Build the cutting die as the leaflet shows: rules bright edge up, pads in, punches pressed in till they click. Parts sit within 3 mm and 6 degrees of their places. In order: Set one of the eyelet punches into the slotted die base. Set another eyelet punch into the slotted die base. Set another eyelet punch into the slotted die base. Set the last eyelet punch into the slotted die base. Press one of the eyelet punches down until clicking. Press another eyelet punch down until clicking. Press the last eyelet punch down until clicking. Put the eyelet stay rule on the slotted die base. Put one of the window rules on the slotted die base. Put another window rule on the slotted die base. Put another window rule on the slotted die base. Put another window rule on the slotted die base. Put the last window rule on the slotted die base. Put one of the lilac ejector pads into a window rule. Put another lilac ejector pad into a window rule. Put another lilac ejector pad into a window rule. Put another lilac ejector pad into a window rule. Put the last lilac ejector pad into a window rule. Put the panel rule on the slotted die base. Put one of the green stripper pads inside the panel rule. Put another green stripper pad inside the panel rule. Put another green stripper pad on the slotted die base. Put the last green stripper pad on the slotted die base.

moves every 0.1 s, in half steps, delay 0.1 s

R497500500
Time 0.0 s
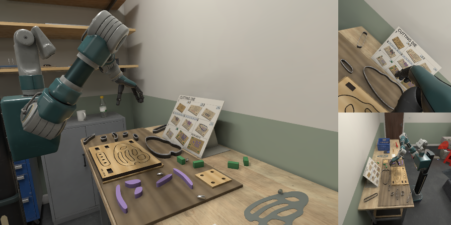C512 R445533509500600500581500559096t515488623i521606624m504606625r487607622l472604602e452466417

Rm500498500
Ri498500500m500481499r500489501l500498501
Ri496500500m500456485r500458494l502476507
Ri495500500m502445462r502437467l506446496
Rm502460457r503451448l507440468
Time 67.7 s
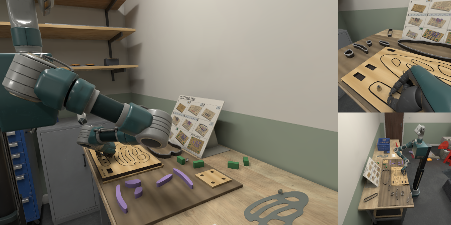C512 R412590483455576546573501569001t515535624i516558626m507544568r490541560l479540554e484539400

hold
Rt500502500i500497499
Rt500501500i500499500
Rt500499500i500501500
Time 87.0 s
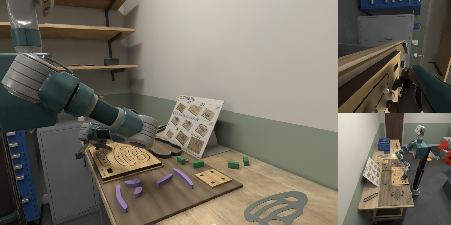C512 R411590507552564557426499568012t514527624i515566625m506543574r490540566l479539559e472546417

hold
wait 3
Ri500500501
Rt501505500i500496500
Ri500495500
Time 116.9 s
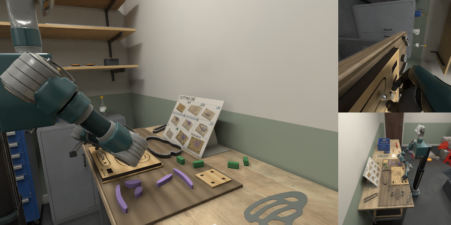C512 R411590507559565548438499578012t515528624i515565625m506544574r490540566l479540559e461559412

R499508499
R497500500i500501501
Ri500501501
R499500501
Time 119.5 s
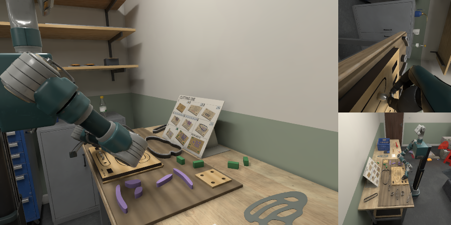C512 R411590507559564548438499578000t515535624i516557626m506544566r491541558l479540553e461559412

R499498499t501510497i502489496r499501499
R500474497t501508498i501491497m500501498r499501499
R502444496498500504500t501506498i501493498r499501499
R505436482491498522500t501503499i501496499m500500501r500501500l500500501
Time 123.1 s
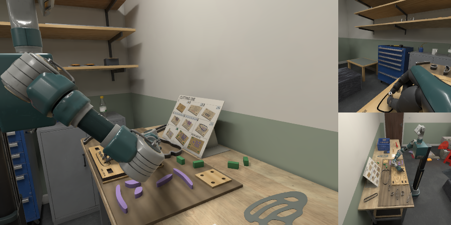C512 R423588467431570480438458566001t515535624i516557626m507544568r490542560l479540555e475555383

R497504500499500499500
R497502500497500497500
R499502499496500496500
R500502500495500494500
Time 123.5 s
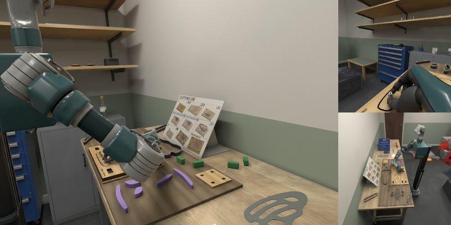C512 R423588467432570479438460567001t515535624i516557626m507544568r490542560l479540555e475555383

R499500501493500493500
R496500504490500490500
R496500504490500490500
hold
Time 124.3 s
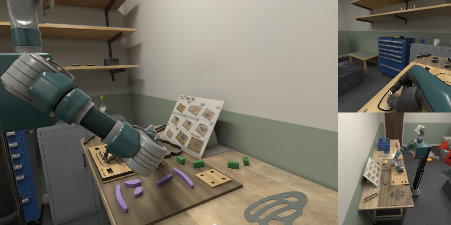C512 R423589467437573474435469570001t515535624i516558627m507544568r490542560l479540555e477553385

R497500500497500497500
R496502501492500494500
R494502503488500490500
R494502505483500485500t502504499i501494498r500499501
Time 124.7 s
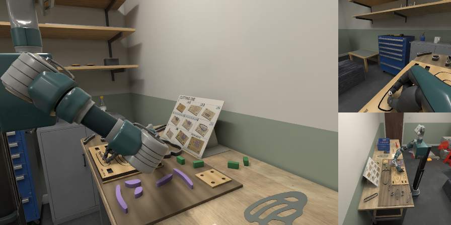C512 R423589467440574470434476571001t515535624i516558627m507544568r490542560l479540555e479550387

R493502507481500482500
R493502507481500480500
R491502505482500481500
R493500504485500487500
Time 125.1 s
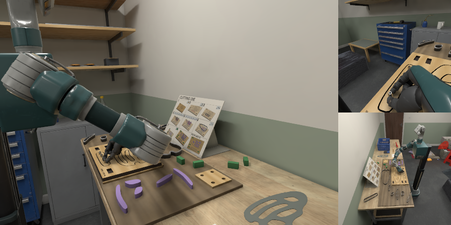C512 R422590468450577459432495573001t516535624i516558626m507544568r490541561l479540555e481546393

hold
hold
hold
hold
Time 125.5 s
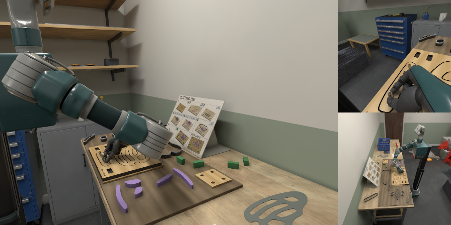C512 R422589468452576457432499573001t516535624i516557626m507544568r490541561l479540555e482545394

Rt500503499i500495499
Rt500501500i500498500
Rt500499500i500501500
hold
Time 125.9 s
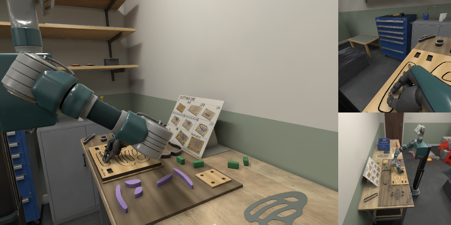C512 R422589468452576457432499573002t516534625i516558627m507544568r490541561l479540555e482545394

Rt500498500i500502500
Rt501498500i500503500
Rt500495500i499506500m500500501
Ri499506499m500500502r500500502l500500502
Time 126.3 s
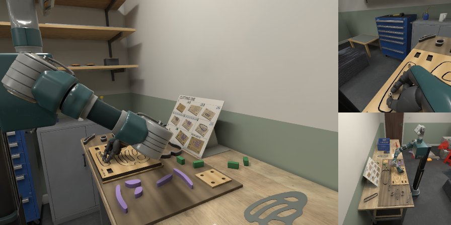C512 R422589468452576457432499573007t516531625i516561626m507544569r490541561l479540555e482545394

Ri499504499
Rm500500502r500500502
Rm500500502r500500502l500500502
Rm500500502r500500502
Rm500500502r500500502
Rt499500500i500499500l500500501
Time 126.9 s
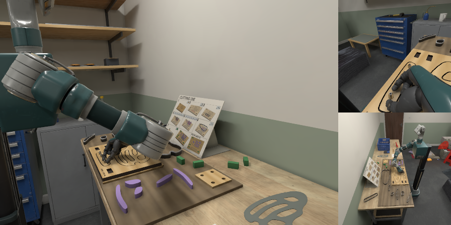C512 R422589468452576457432499573011t515528625i515565626m506544573r490541565l478540559e482545394

Rm499500502r500499501
Rr500499501l500499501
Rm500499501
R497496500500500497500l501499501
R497478500503500494500
R496458501507500490500e520472495
R494460500518500481500
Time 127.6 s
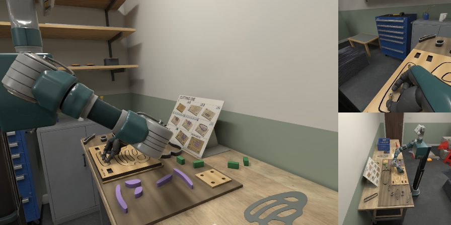C512 R422586468454578458432499573011t515528625i515565626m507543574r490540566l479539560e484542394

R492478497528500468500
R490490495535500462500
R489494494537500457500
R490498495534500460500
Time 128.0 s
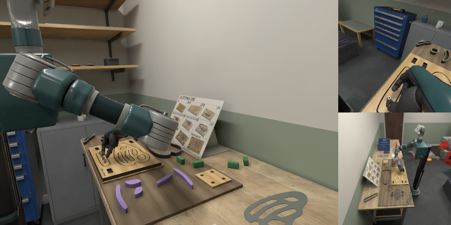C512 R421583468474594477432500573011t515528625i515565626m507543574r490540566l479539560e488536389

R489498497531500466500
R490498498525500474500
R493498498518500481500
R497500500510500488500
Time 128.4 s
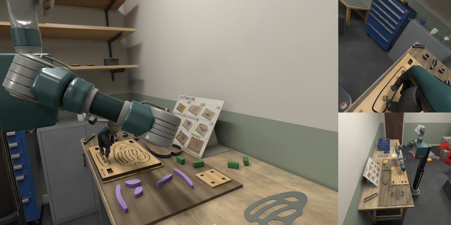C512 R421582468497600497432500573011t515528625i515565626m507543574r490540566l479539560e488535387

hold
hold
R496500501i500501500
Rt512506500i499511501m500500504r500500501
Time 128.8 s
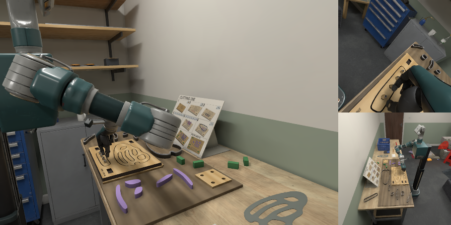C512 R421582468500600500432500573011t515528625i515565626m507543574r490540566l479539560e488536387

Rt537521493i500533498m498509528r500499513l500501503
Rt549539479i504559486m496549550r496523546l497506526
Rt537553463i510560476m494597529r492574548l488537544
Rt505555457i510540477m500597496r493603513l479573525
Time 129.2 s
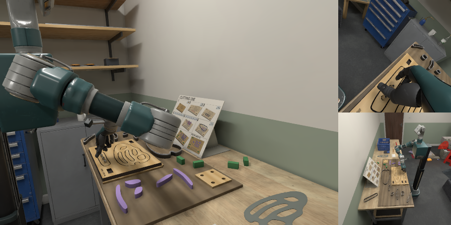C512 R421582468500600500432500573028t567566605i519623614m502593626r486565615l475547590e488536387

Rt490537469i507516487r497574488l484574497
Rt490518485i503505496m503518486r500529484l494540487
Rt495503498i499493507m501498502r500503497l499510493
Rt498488509i492464523m499463520r501479512l500494504
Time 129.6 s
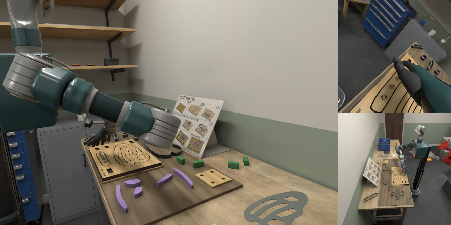C512 R421582468500600500432500573027t559602575i526638603m504650606r483639604l458616591e488536387

Rt491473513i491432526m500414510r504433513l506465513
Rt480461509i495426514m502407472r506409479l515431496
Rt469456497i499445500m503439452r506430453l516435470
Rt475468493m502479465r503471456l506462458
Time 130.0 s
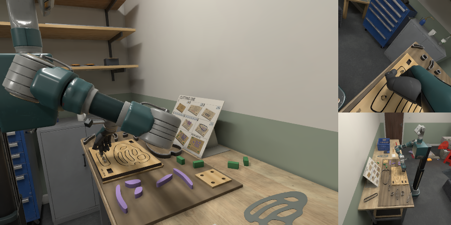C512 R421582468500600500432500573000t537563587i517558627m505548590r489544590l472548589e488536387

Rt486483495
Rt495495498i501495499m500498494r500499493
Rt497497499i501496499r500500495l501500497
R497504500t498498499i500498500
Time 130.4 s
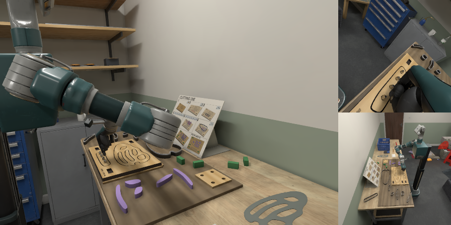C512 R421582468500600500432500573000t523546581i518547624m506543575r490539568l477539561e488536387

R496510498m500500499r500501498
R496514498i500501500
R496512498
R496512501
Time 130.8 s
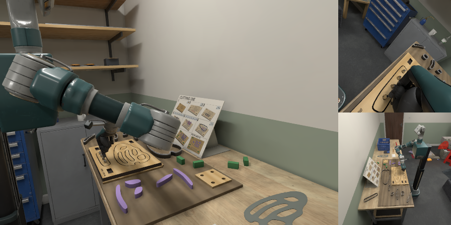C512 R420585468500600500432500573000t521544580i518546624m506543574r490540566l478539560e488537386

R496512501
R497510500
R497506500
R499506501
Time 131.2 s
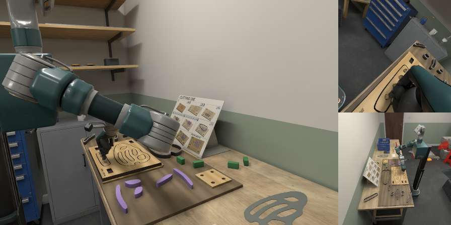C512 R420587468500600500432500573000t521544580i518546624m506543574r490540566l478539560e487538386

R499508501
R497508500i499502501
R497510500
R499514499
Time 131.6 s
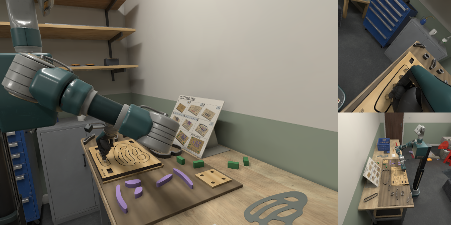C512 R420587468500600501432500573000t521544580i518545623m506543574r490540566l478539560e487538386

R499516499i499503501
R500518497i499504501
R499500501500500500500
R500500500
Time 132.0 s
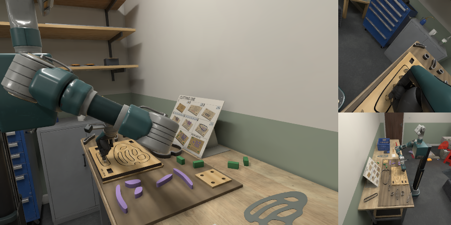C512 R420587468500600501432499573000t521544580i518544623m506543574r490540566l478539560e487538386

Ri499505502
Ri499505502
R497502500499500499500
R497502500i499506502
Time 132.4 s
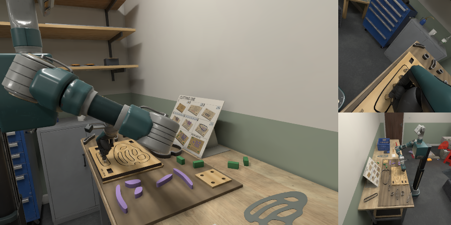C512 R420587468500600501432499573000t521544580i517546624m506543574r490540566l478539560e487538386

hold
R499498499
R499488499i499506502
R491484511
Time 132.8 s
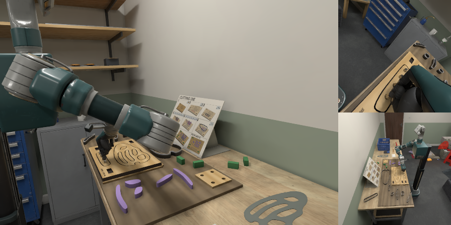C512 R420586467500600500432500573000t521544580i517551625m506543574r490540566l478539560e487538386

R482484528i500499500
R476490542i501496499
R475498543
R481504532
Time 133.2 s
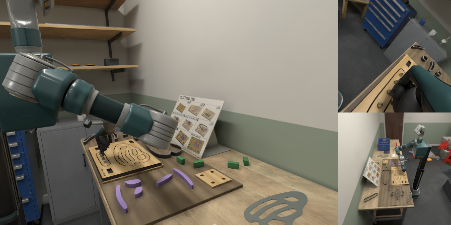C512 R416584475500600500432500573000t521544580i517549625m506543574r490540566l478539560e486538395

hold
hold
hold
hold
